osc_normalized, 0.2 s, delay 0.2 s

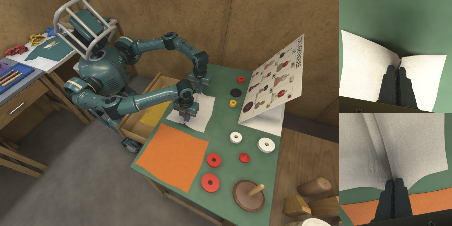R 601 -81 854, 0 0 -100, 100 -1 0, 2. L 590 123 852, -1 1 -100, 100 -1 -1, 3. Base. Camera 805 -482 1506, -37 49 -79, 88 46 -13

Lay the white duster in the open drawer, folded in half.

[-0.026, 0.002, 0.119, 0.000, 0.000, 0.000, 0.95, -0.024, 0.000, 0.112, 0.000, 0.000, 0.000, 0.93, 0.000, 0.000, 0.000]
